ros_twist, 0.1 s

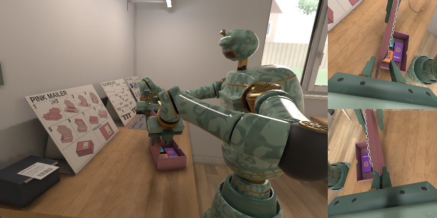R 512 117 113, -23 53 -81, 92 39 0, 3. L 454 250 115, 21 -54 -82, -93 -38 1, 41. Base. Camera 390 821 377, 9 -97 -24, -99 -11 5

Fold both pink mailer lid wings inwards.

right_twist: {linear: {x: 0.000, y: 0.000, z: 0.000}, angular: {x: 0.00, y: 0.00, z: 0.00}}
right_gripper: {position: 0.000}
left_twist: {linear: {x: -0.061, y: 0.224, z: 0.012}, angular: {x: 0.00, y: 0.00, z: 0.00}}
left_gripper: {position: 0.041}
cmd_vel: {linear: {x: 0.000, y: 0.000}, angular: {z: 0.00}}
